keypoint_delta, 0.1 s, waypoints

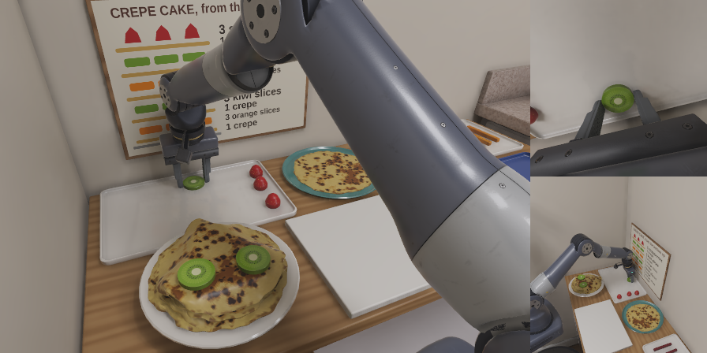R -165 418 653, -7 98 19, -93 0 -37, 49. Base. Camera 437, 0 53 85, 100 1 0

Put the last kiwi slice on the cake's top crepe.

R500500499494500499506500503 B500500500
